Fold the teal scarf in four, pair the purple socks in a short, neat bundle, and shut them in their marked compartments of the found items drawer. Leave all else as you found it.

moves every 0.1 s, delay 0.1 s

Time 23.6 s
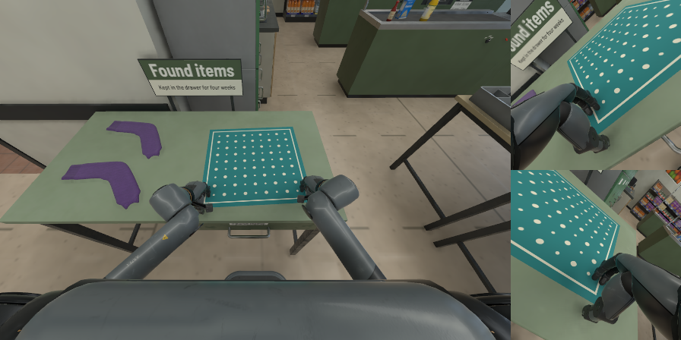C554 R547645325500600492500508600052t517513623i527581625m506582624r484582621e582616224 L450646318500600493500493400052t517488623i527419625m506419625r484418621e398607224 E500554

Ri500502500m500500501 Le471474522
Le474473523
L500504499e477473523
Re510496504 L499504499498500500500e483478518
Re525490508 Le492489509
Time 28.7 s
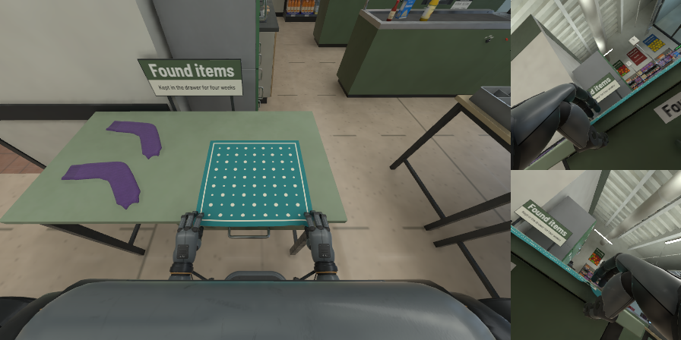C554 R546651302500558581500419558040t517518623i526575625m506575624r485575621e602593202 L448652301500557582500582443040t517482624i526426625m506426625r485425621e390592207 E500554

R500498499t500504500i500495500m500496500r500495500 L500498499t500496500i499505500m500505500r500505500
R500498499t500504500i500495500m500496500r500495500 L500498499t500496500i499505500m500505500r500505500
R500498499t500504500i500495500m500496500r500495500 L500498499t500496500i499506500m500505500r500505500
R500498499t500504500i500495500m500496500r500495500 L500498499t500496500i499506500m500505500r500505500
R500498499t500504500i500495500m500496500r500495500 L500498499t500496500i499506500m500505500r500505500
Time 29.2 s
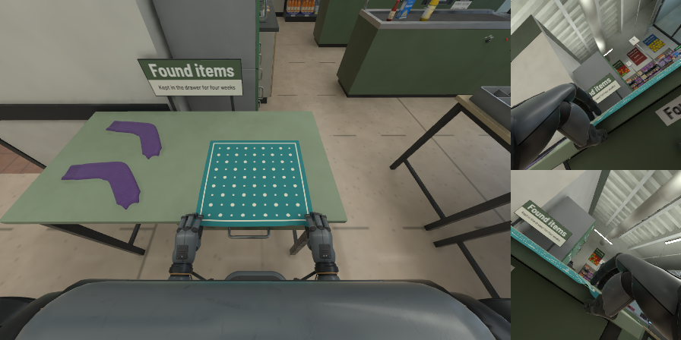C554 R546650301500558581500419558028t517523624i525567625m506569624r486567621e603592201 L448651300500557582500582443026t517476624i525434625m506434625r486433621e390591206 E500554

R500498499t500504500i500495500m500496500r500495500 L500497499t500496500i499506500m500505500r500505500
R500498499t500504500i500495500m500496500r500495500 L500497499t500495500i499506500m500505500r500505500
R500498499t500504500i500495500m500496500r500495500 L501498499t500495500i499506500m500505500r500505500
R500497499t500505500i500495500m500496500r500494500 L501498499t500495500i499506500m500505500r500505500
Rt500505500i499495500m500496500r500494500 L500498499t500495500i499507500m500505500r500505500
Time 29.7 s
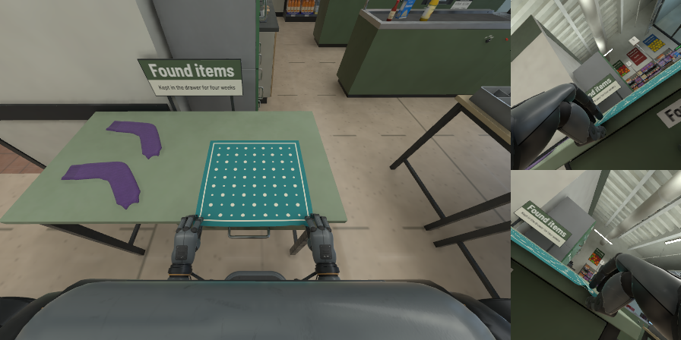C554 R546648301500558581500419558015t517529624i525559625m506563624r486560621e603591201 L448650300500557582500582443011t517470624i524443625m506441625r486440621e390590206 E500554

R500498499t500505500i499494500m500496500r501494500 L500498499t500495500m500505500r500505500
R500497500t499505500i499494500m500496500r501494500 L500497500t499495500i499507498m500505500r500506500
R500493505t499505500i499494499m500496500r501494500 L500493504t499495500m500506500r501506500
R500490510499500500500t500505500i499494499m500496500r500494500 L500489510499500500500t500495500m500506500r501506500
R500487513t500505500m500496500 L500487513498500501500t500493500
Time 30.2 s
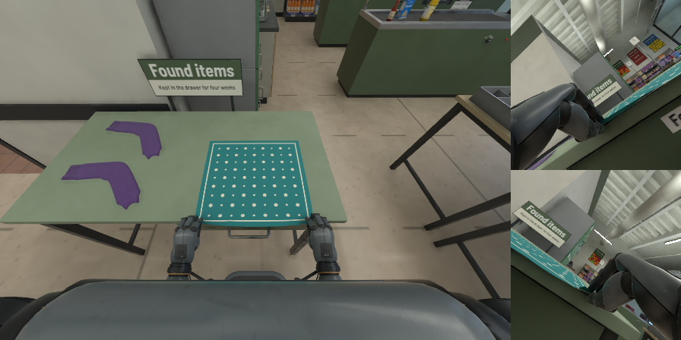C554 R546646302500558581499419558001t516536624i524551625m506557624r487550622e603591201 L448647301500558582500582442000t516465624i524451624m506449625r487449621e389589206 E500554

R501486516499500500500t501503499m500495500e499501499 L500486516498500500500t501494498i500499500m500501499
R501486519499501500500t501506498m500495500e498502499 L500487518499500500500t502484495i500503499m500503498
R501488519499501500500m500495500e499502502 L499488519500500500500t503478495i500504499
R501492516t502519497m500498500e500502504 L499492516
Rt502520496i500496499m500500499e500503503 Lt502486497
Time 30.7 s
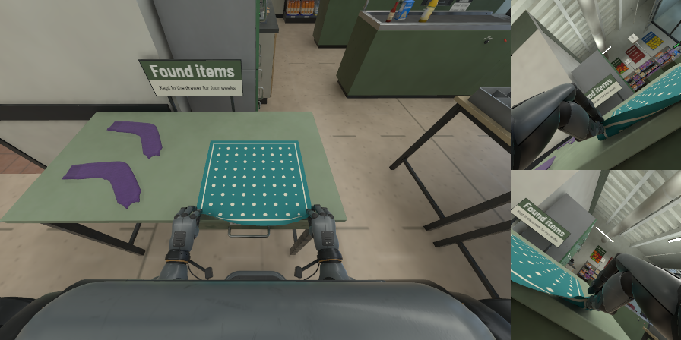C554 R546639308500561579500421561000t516532625i524548624m506550625r487547621e604590201 L448641307500560580500580440000t516464624i524452624m506453624r487452621e387587207 E500554

Rt501514497i500495498m500500499 Lt502486496i500505498m500503499
Rt501513496i499493497 L500498497t502485495i500506498
Rt502513496 Lt503485495i499507497
Rt502513496i499491497m500498499 Lt503484495m500504498
Rt503513496 Lt504483494i499507497
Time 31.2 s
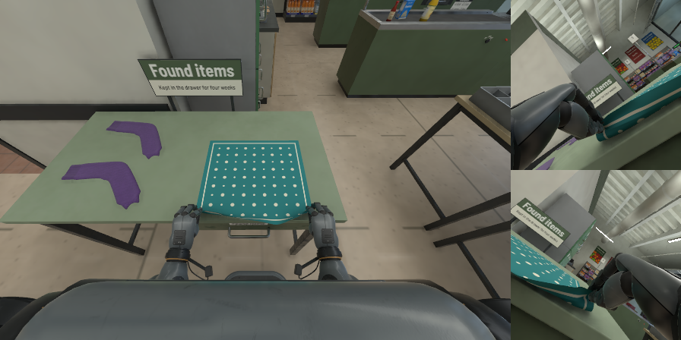C554 R546639309500561580500420561000t515539623i524550625m506550624r487547621e604591201 L448640307500560580500580440000t515463624i523454623m506452625r487452621e387587207 E500554

R500501501t503513495i499489496m500498499 Lt504481494m500505498
Rt503514495 Lt505480493i500506497
Rt503515494i499488495m500497498 Lt506480493m500506497
Rt503517494i499488495 Lt506480493i499507497
Rt504518493i499488495m500496498 Lt506479492m500507496
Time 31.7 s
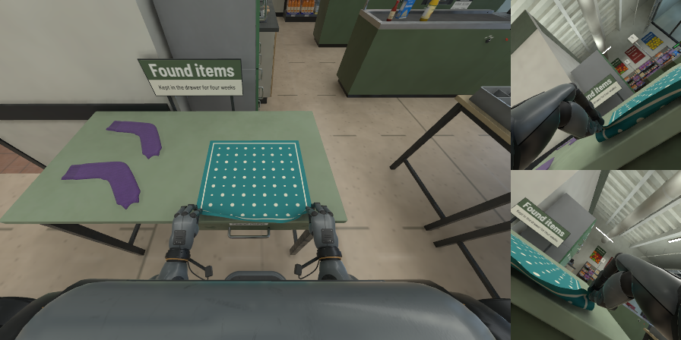C554 R546639309500561580500420561000t515540623i524549624m506550623r487547621e604591201 L448640307500560580500580440000t513459623i523455623m506450626r487452621e387587207 E500554

Rt504519493i499488495 Lt506479492i499509496
Rt504520492 Lt506479491i499510495m500509495
Ri499487494 Lt507478491
Rt505521491m500496498 Lt507477490i499511495m500510495
Rt505522491i499486494m500495498 Lt507476490
Rt505523490 Lt507476489i499512494m500511494
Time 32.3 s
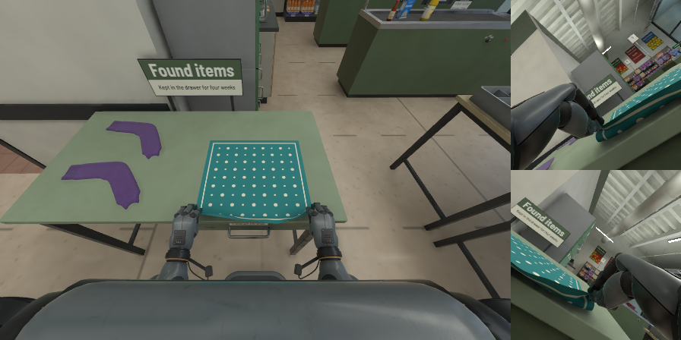C554 R546639309500561580500420561000t514540623i524547624m506549624r487547621e603591201 L448640307500560580500580440000t512458623i523454623m506449627r487452621e387587207 E500554

Rt505524489i499486493m500495497 Lt508475489i499512494
Rt506525489i499485493 Lt508474488i499513493
Rt506526489m500494497 Lt508473487m500512493
Rt506526488i499483492 Lt508472487i499514493
Rt506526487 Lt508472486m500513493
Rt506527487i499482491m500492496 Lt508471486i499515492
Rt507528486i498482491 Lt509470485i499516492
Rt507529485i498481490 Lt509469484m500514492
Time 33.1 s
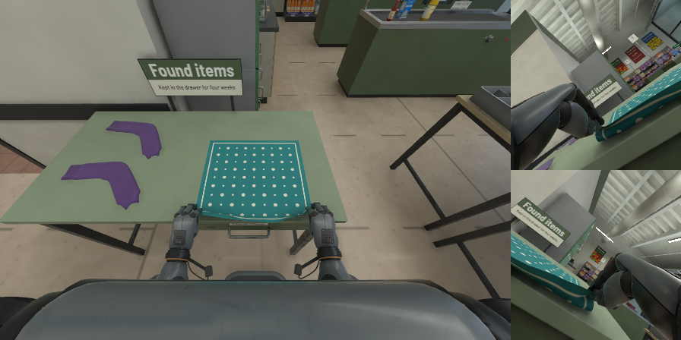C554 R546639309500561580500420561000t514543623i524548624m506550624r487547621e604591201 L448640307500560580500580440000t512458623i523455623m506449626r487452621e387587207 E500554

Rm500491495 Lt509468484i499516492
Rt507530484i498480490 Lt509468483
Rt507531484 Lt509467482i499515491
Rt508531483i498479489m500490495 Lt510466481i499516491m500515491
Rt508532482 Lm500516491
Rt508533481i498478488m500490494 Lt510465480
Rm500489494
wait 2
R500499502 L500499502499500500500
R500491509497500500500 L500491509497500500500
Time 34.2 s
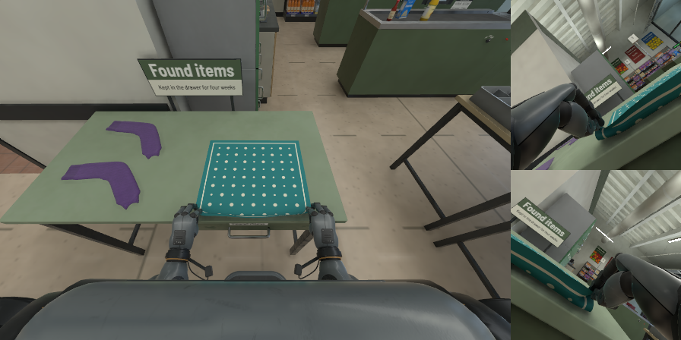C554 R546639309500561580500420561000t513544622i524548624m506551624r487547621e604591201 L448640307500560580500580440000t512456622i523457622m506448626r487452621e387587207 E500554

R500482518493500500500 L500482518494500500500
R501473528490500500500 L500473528490500501500
R501466536488500500500 L500466536487500501500
R500463537487500501500e486522511 L501463537487500500500
R500463536488500501500e503519534 L501463536488500500500e497511526
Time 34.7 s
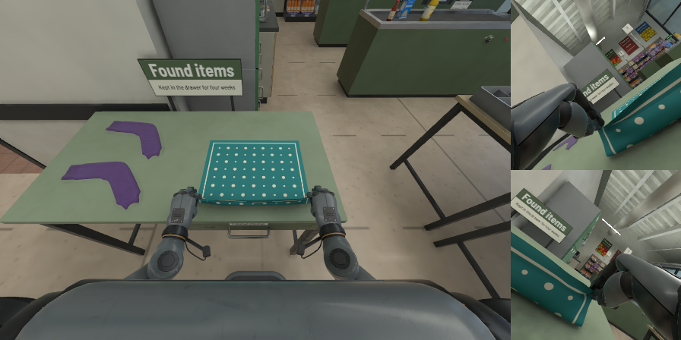C554 R546629320501571570500430571000t513544622i524548624m506551624r487547621e599594200 L448630319500571570500570429000t512456622i523457622m506448626r487452621e387588208 E500554

R500464538487500500500e517513556 L501463537487500500500e488506545
R500464540485500499500e521508571 L501463540486500500500t510466481e484500560
R499465541484500499500e517503579 L501464542485500501500
R499467542484500499500e510498581 L500466542484500501500
R499475544483500499500e502494579 L500475543483500501500
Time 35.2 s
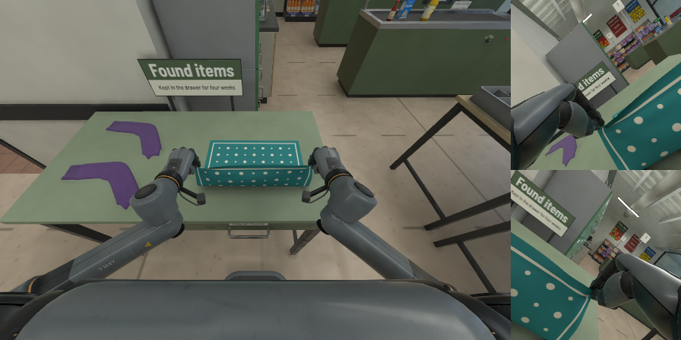C554 R546610341499587550500450587000t513544622i524548624m506551625r487547621e606601230 L448610340500586550500550414000t512456622i523457622m506448627r487452621e382590233 E500554

R500487545482500499500e495491572 L500487545482500501500
R500501544483500500500e489490560 L500500545483500500500
R500513542484500500500 L501512542484500500500
R500522538485500500500 L501522537485499500500
R500527535486500501500 L500527534486499500500
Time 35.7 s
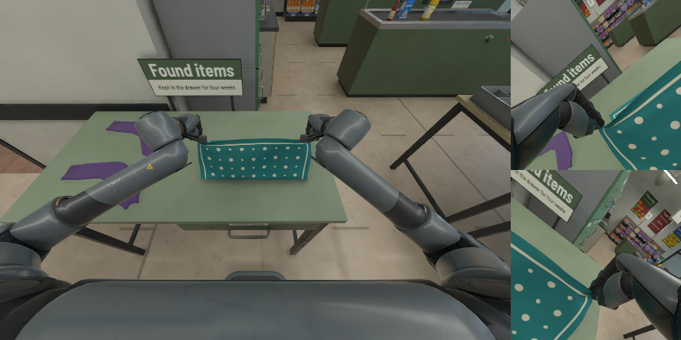C554 R546606363501598520500480598000t513545622i523547624m506552625r487547621e603596266 L448606362500598520499520402000t512455622i523457622m506447627r487452621e385585266 E500554

R500530534487501501500 L499530534486500500500
R500531534487501500500 L500531535487500500500
R500532534487500500500 L500532534487499500500
R500532534487500500500 L500532534487499500500
R501531532488501500500 L500530532488500499500
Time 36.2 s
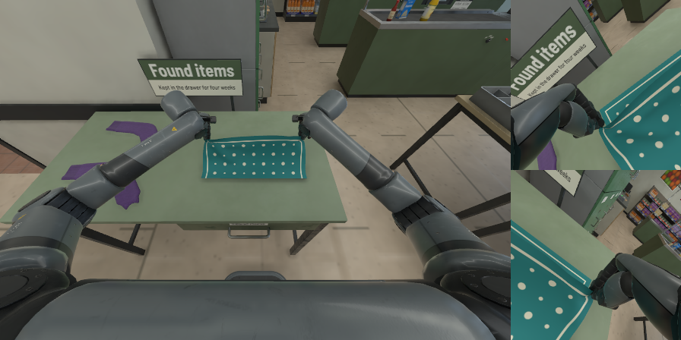C554 R546621382500600492500508600000t513545622i523547624m506552625r487547621e591593285 L449622380499600493499493400000t512454622i523457622m506447627r487452621e398585285 E500554

R501529530490501500500 L499528530490500500500
R501525523494500500500 L499524523493499500500i499516491
R501520516497500500500 L500520516497499500500
R501518512 L500518512
R500517511 L499516511500500500500
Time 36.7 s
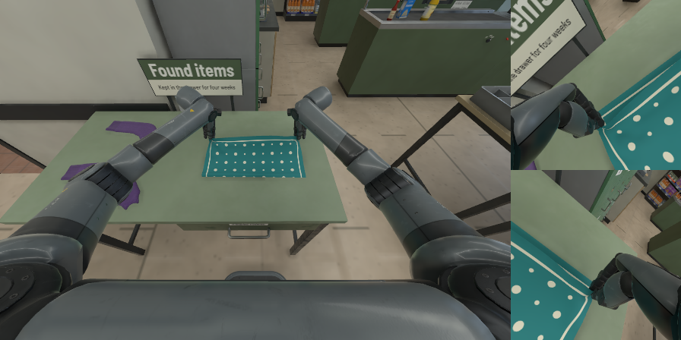C554 R546635395500597475500525597000t513545622i523547624m506552625r487547621e577586298 L449636394500597476499476403000t512454622i523457622m506447627r487452621e413582297 E500554

R500517511 L499516511
R501515511 L500515511
R501510507 L500510507
hold
hold
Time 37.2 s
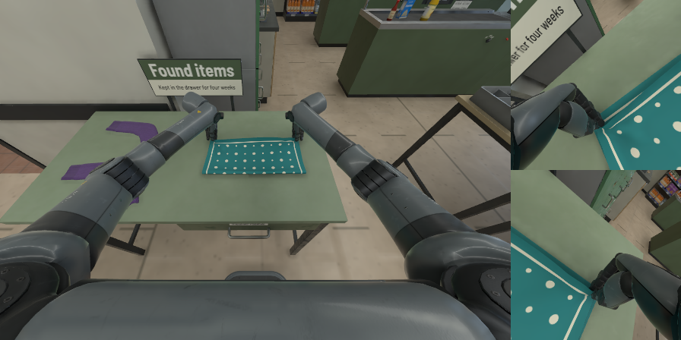C554 R546643401500597475500525597000t513545622i523547624m506552625r487547621e570585302 L449643399500597475499475403000t512454622i523458622m506447627r487452621e421582301 E500554

hold
hold
R500501500
hold
L500500500
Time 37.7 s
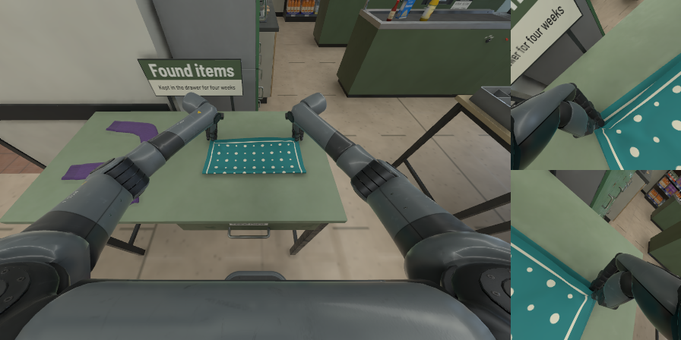C554 R546643401500597476500524597000t513545622i523547624m506552625r487547621e570585302 L449643399500597475499475403000t512454622i523458622m506447627r487452621e421582301 E500554

L500500500
L500500500
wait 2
Rt509531483r500501500 Lt510469482m500516491
Rt507520490i499490495m500496497r499508501 Lt508481490i500505497m500507496r499493501
Rt504493500i501512501m500512500r498521502 Lt504507500i501483503m500491499r498483501
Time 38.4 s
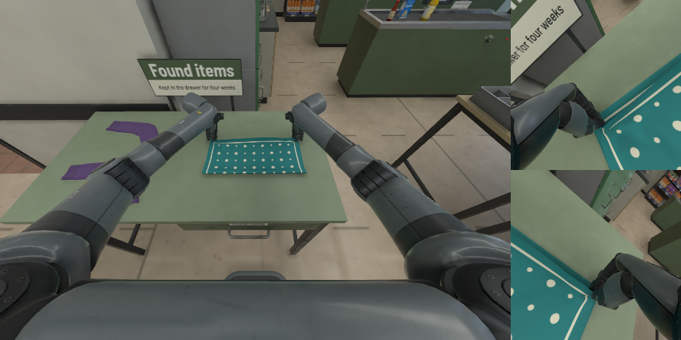C554 R546643401500597476500524597000t513545622i523547624m506552625r487547621e570585302 L449644399500597475499475403000t512454622i523458622m506447627r487452621e421582301 E500554

Rt501474502i503529502m500522501r498527500 Lt501529502i503467503m500477498r497472501
Rt501469502i503530501m500525500r498527500 Lt501535502i503465503m500474497r498474499
Rt503470501i502522499r499515498 Lt505533501i502476500m500481498r499484499
Rt503486500i501511499m500509499r499507499 Lt504514500i501488499r499493499
Rt502495500m500504500 Lt503503500i500496499m500498500
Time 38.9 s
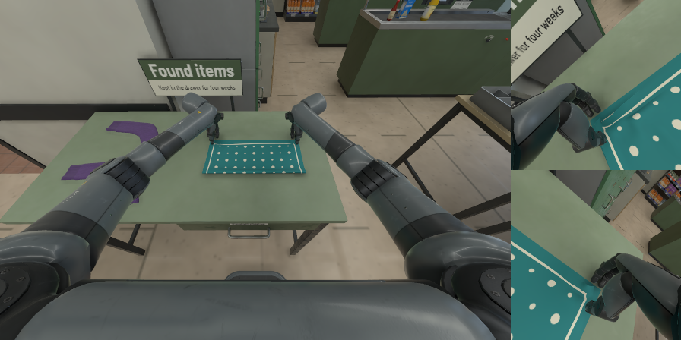C554 R546643401500597476500524597043t515517623i526576625m506577625r485579622e570585302 L449644399500597475499475403046t514485623i526423625m506421625r485421622e421582301 E500554

Ri500502500 Li500498500
hold
R500499500 L500499500501500500500
R499491499502500500500 L500491499503500500500
R499481497505500500500 L500481497505500500500
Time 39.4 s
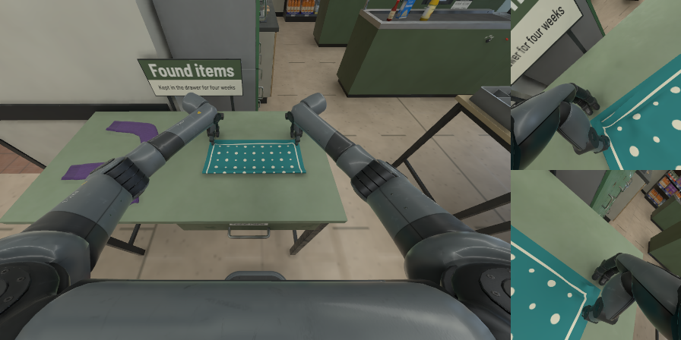C554 R546642401500597476500524597053t517512623i527581624m506581625r484581621e570585302 L449643399500597477499477403052t517488623i527419624m506419624r484419621e421582301 E500554

R500475495507501500500 L500475494507501500500
R499474493508502500500 L501475492508503500500
R496482490506504500500 L502483491505508500500
R492493487503506500500e510507491 L503493490502513499500
R491499486501507500500 L504499489501516499500
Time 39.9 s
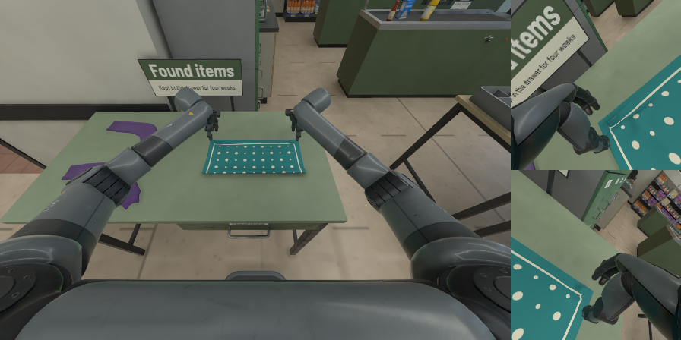C554 R545631398499599488505512599053t517512623i527581624m506581625r484581621e578589297 L449632397498599488491488401052t517488623i527419624m506419624r484419621e411583296 E500554

R490501486500508500500 L504500488500518500500e487497493
R490500485500508500500 L504500487500518500500e488496494
R489500484500508500500 L505500487500518499500e490497494
R490500484500508499500 L505501487500518499500
R490501484500508499500 L504501487500517499500
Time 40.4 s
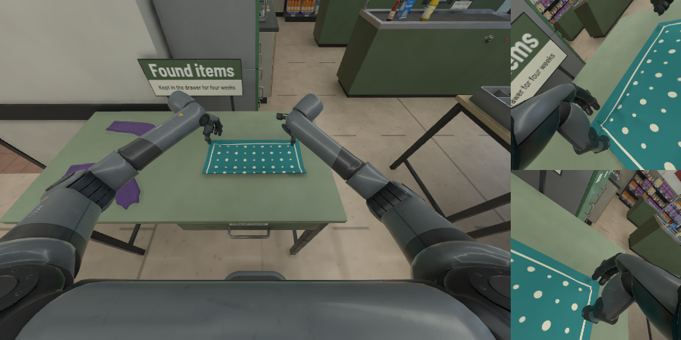C554 R539631390498599489520511597053t517512623i527581624m506581625r484581621e580593292 L452632390496599490459489410052t517488623i527419624m506419624r484419621e405583292 E500554

R489501485500508500500 L505501487500517499500
R489501485500508500500 L504500487500517500500
R490501484500508500500 L504500487500518500500
R490501484500507500500 L504501487500518499500
R490501485500507499500 L504501488500517499500
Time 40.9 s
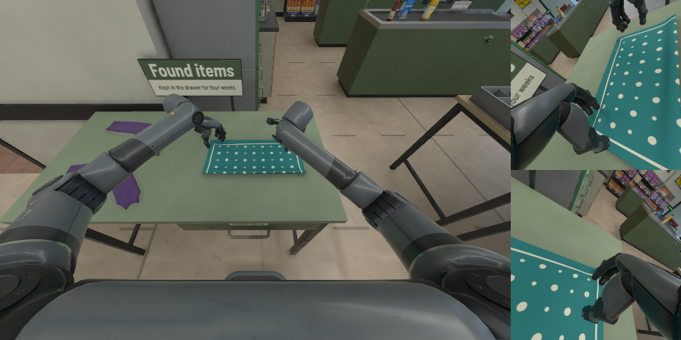C554 R534632381496599491535510593053t517512623i527581624m506581625r484581621e578597289 L454633383493600493431490428052t517488623i527419624m506419624r484419621e401582290 E500554

R490500485500508499500 L504501487500517500500
R490501485500508500500 L504501487500517500500
R491501486500507500500 L504501489500516500500
R493500489500506500500 L503500491500512500500
R495500492500504500500 L502500493500509500500
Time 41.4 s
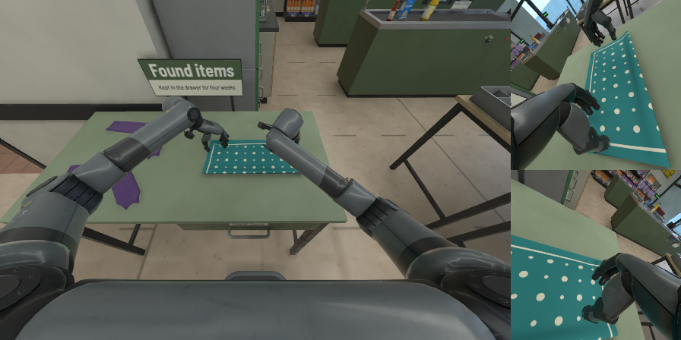C554 R529632373496600492547509588053t517512623i527581624m506581625r484581621e576601286 L456633377492600496412491453052t517488623i527419624m506419624r484419621e400581289 E500554

R497501496
hold
R500500500
hold
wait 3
R500499499 L501499499
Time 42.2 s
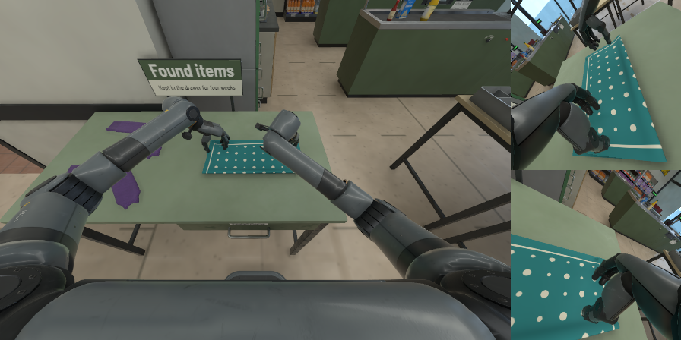C554 R527633372495600492550509586053t517512623i527581624m506581625r484581621e574602285 L456633375492600496410491458052t517488623i527419624m506419624r484419621e399581289 E500554

hold
L500500499
hold
hold
R499511501 L498511501
R498520502 L497521502
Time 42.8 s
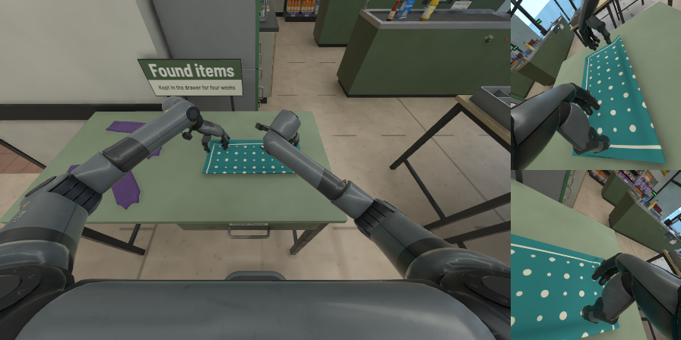C554 R527633372495600492550509586053t517512623i527581624m506581625r484581621e574602285 L456634375492600497410491458052t517488623i527419624m506419624r484419621e399581289 E500554

R498521502 L498522502
R498517502e500501499 L499517502
R499515500 L499515500
R500511500 L500512499
R500510499 L500510499
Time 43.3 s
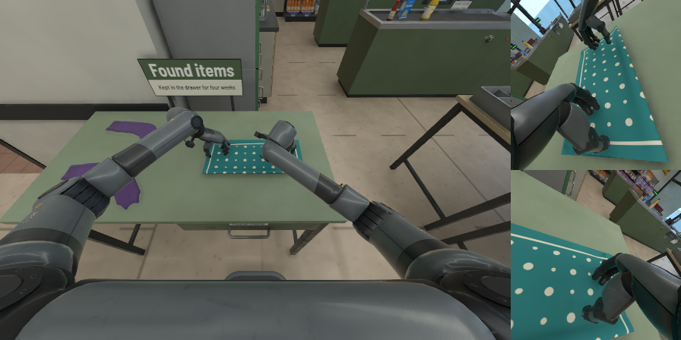C554 R527643372496600492550509586053t517512623i527581624m506581625r484581621e574603284 L455644376492600496410491458052t517488623i527419624m506419624r484419621e402584289 E500554

R500510499 L500509500
L500506500
R500504500
hold
hold
R501504501499496500500 L501504492499496500500
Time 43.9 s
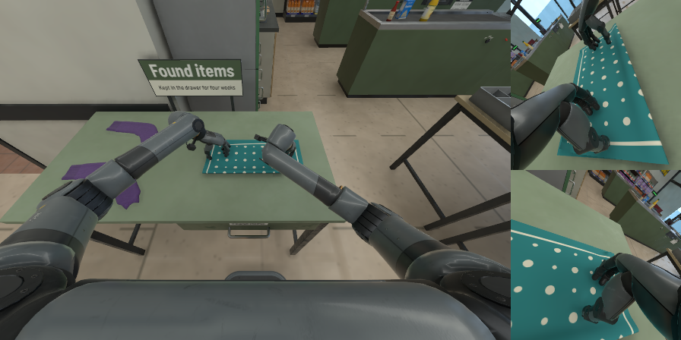C554 R527645373496600493550508586052t517512623i527580624m506580624r484581621e573604284 L456646376492600497410492458052t517488623i527419624m506419624r484419621e403585289 E500554

R503504503499491500500i500501501 L502504482499491500500i500500501
R504503505499487500500 L504504473499487501500e480504477
R505504506499485501500m500502501 L507504468499485501500
R504504507499484501500 L509505466499484500500
R503504508499484500500i500503500m500502500 L511505466499484500500
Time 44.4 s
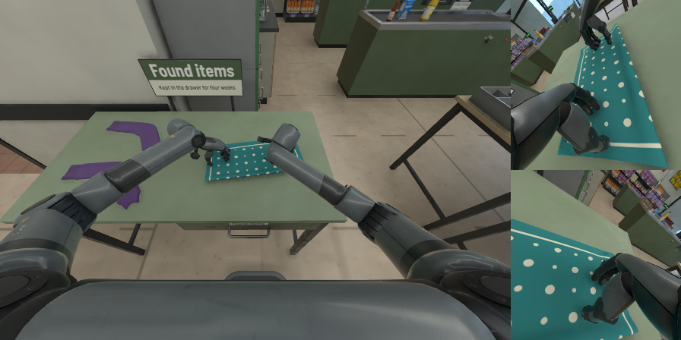C554 R528645375497600492534508594051t517512623i526579625m506580625r484581621e577603284 L458646366493600496419492442052t517488623i527419625m506419624r484419621e395587280 E500554

R501504508499483500500i500504500 L512505467499484501500
R500504507499483501500 L512505467498484501500
R500504507499483501500 L514505467498484501500
R499504507499483500500i500504500e508491505 L516505468499483501500
R497504507499483500500m500502501 L517505469499483501500
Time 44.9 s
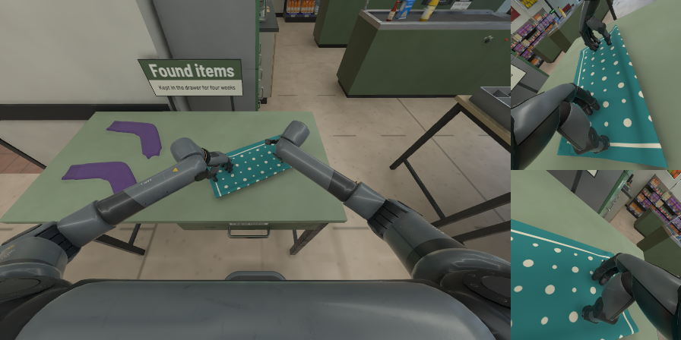C554 R528645379500600492503508600052t517512623i527580625m506581624r484581621e582600285 L464646349495600494440492421052t517488623i527419625m506419624r484419621e391594266 E500554

R496504506499483500500 L518505470498483501500i500499499
R495504505498483500500 L520505471498483501500
R494504505498483501500 L521505472498483500500
R493504505499483501500i500502501 L521505473498483500500
R492504504499482500500 L523504473498483501500
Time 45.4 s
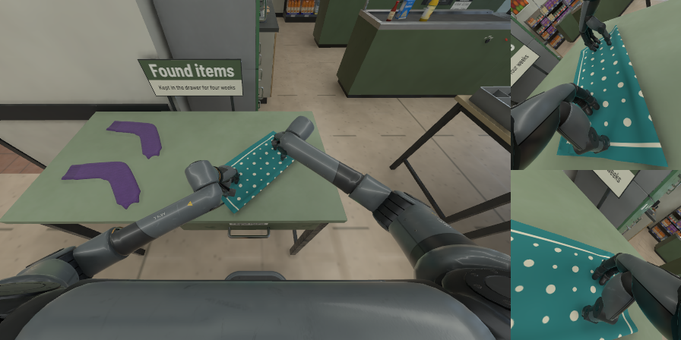C554 R526645382502600492472508596053t517512623i527582625m506581625r484581621e584595288 L474646333498600493468493406052t517488623i527418624m506419624r484419621e397604257 E500554

R490504502499482500500i500501500 L525504475499482501500i500501501
R489505502499482500500i500501500m500501500 L526504477499482500500
R488505501499481500500 L527504478498482500500m500500501
R487504500498481500500i500501500 L527505479498482501500
R486504498498481500500m500500501 L528505480498481501500
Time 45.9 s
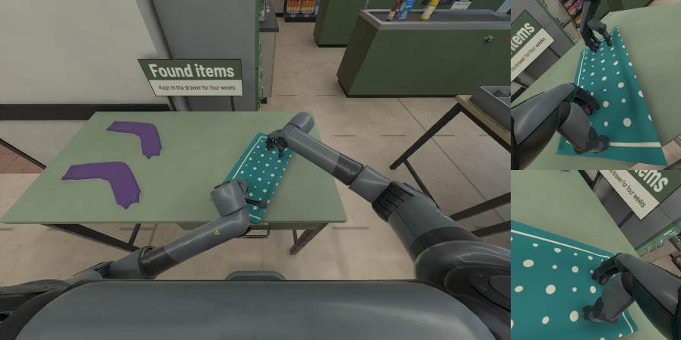C554 R520645383505600494442508581053t517512623i527581625m506582625r484581621e582591293 L488646320501600493501493400052t517488623i527419625m506419624r484419621e412615252 E500554

R486504497499481500500 L529505481498481500500e538512499
R485504496499481500500i500501500 L530505484498482500500i500501500
R486504495499482500500m500501500 L528505487498483500500
R488504496499486499500 L522505490498487500500
R492504497499490499500m500502500 L516505493498491500500
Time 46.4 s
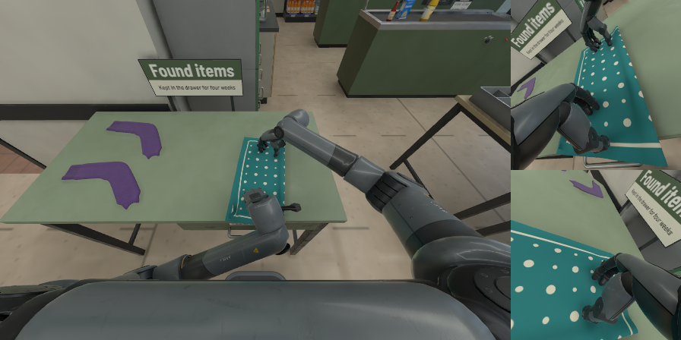C554 R513645382506600496418508557052t517512623i527581625m506580625r484581621e578588297 L503646312503600494535493407052t517488623i527419625m506419625r484419621e433621251 E500554

R495504498 L509505496498495500500
R498503499 L503504498i500501500
R500497499 L500498500
R500491499499499499500 L500490500
R500484500 L500482500
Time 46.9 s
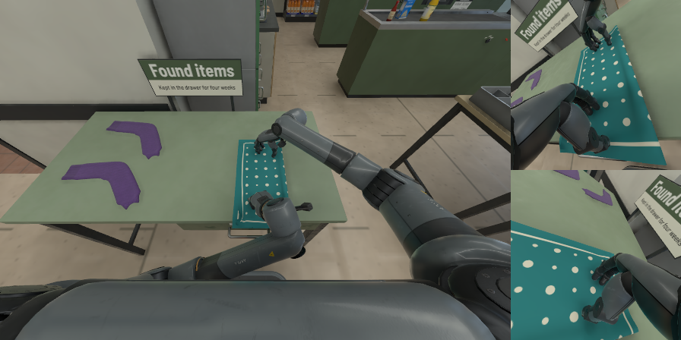C554 R511645380507600496413508549053t517512623i527582625m506582625r484581621e577587298 L507646309503600493543493410052t517488623i527419625m506419625r484419621e440622250 E500554

R500481500i500499500m500499500 L500479499
R500483500 L500481499i500499500
R500487500 L500485500
R500492500 L500491501
hold
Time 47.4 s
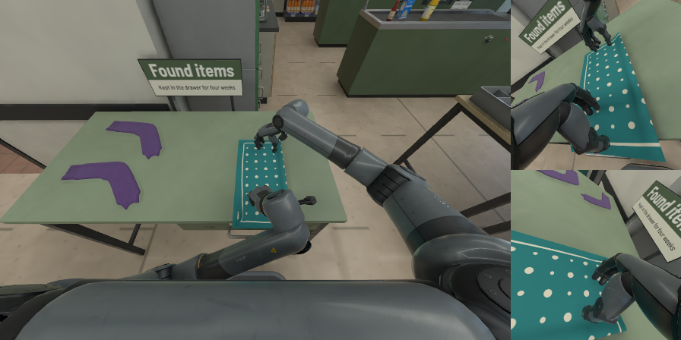C554 R511636380508600496413509549053t517512623i527581625m506581625r484581621e579585299 L507636309503600492543492410052t517488623i527419625m506419625r484419621e442621252 E500554

hold
R499500500
R500500499t500498500i500503500m500503500r500503500 Lt499502500i500498500m500497499r500497500
R502501491501503502500t500495500i500505500m500505500r500505500e512503492 L498500499502502500500t499505500i500495500m500495499r499494500e492500502
R504501482503507504500 L495500498504504500500m500495500
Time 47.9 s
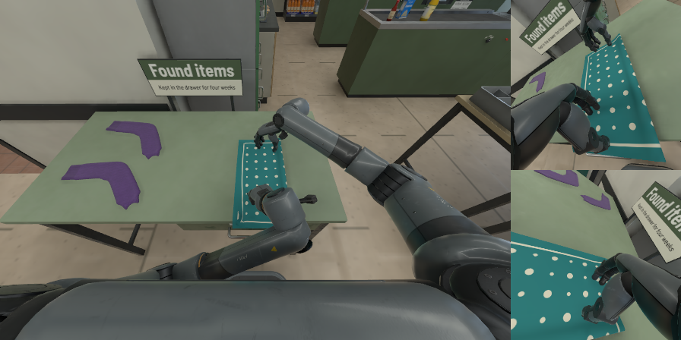C554 R511635380507600496413509549055t517511623i527583625m506582625r484582621e579584299 L507636309503600493542492410054t517489623i527418625m506417625r484418621e443621252 E500554

R506500471505510505500 L493501497507506500500
R507499463507512506500 L491500496509508499500t500501500
R507500458507513507500 L489501495510509499500
R507500457507514508500 L489501496511509500500
R507500458508514507500 L489501497511508500500
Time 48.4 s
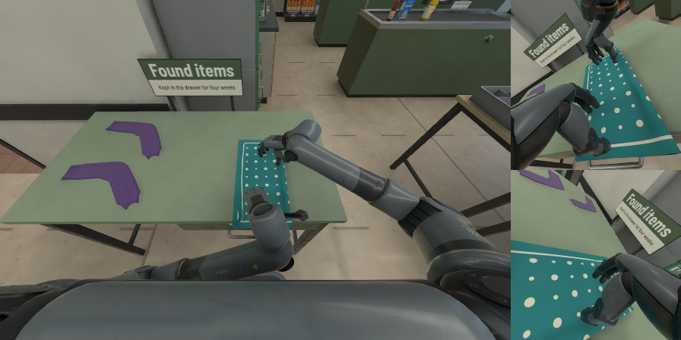C554 R514635362496600507426493566062t517507623i527586625m506586625r484586621e595593282 L503636308504600508530506405062t516493623i527414625m506414625r484413621e430621251 E500554

R508501458508514507500 L489501497510508499500
R507501458507514508500 L489501496510509499500
R507501458507514508500 L489501496510509500500e467487499
R507500459508514507500 L489501496510509500500
R507500459508514507500 L489501497511509500500
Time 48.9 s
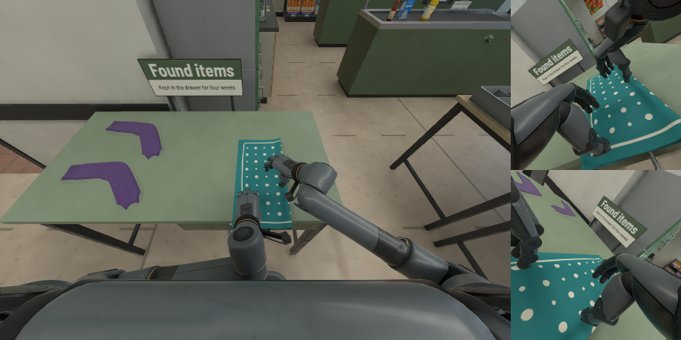C554 R518635340486596523448473581062t517507623i527586625m506586625r484586621e601604250 L497636307507596526514525404062t516493623i527414625m506414625r484413621e413615249 E500554

R507501459507514507500 L489502497510508499500
R508501458507515507500 L489502497510509499500
R507501459508515507500 L489501497510509500500
R507502459508514507500 L489502496511508500500
R506504461509513507500 L490504494512507499500
